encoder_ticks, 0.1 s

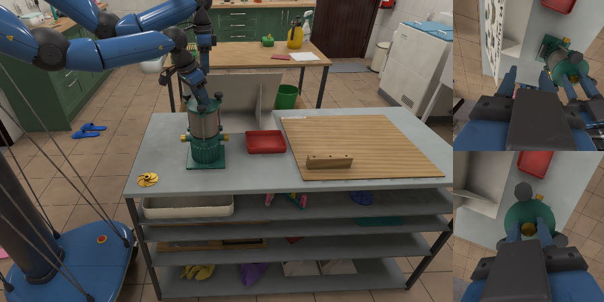R joints -34 44 48 0 -71 -1, 642 160 258, 29 20 -94, 56 -83 0, 36. L joints 9 40 70 0 -110 0, 644 302 321, 0 -1 -100, 15 -99 1, 48. Torso joints 845. Base. Camera 729 -718 682, -1 80 -59, 100 0 -1
1666,2549,2592,2052,1238,2042,36,2147,2498,2845,2051,800,2046,48,845,0,0,2048

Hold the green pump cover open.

1666,2549,2592,2054,1238,2042,0,2147,2498,2845,2051,800,2046,48,845,0,0,2048
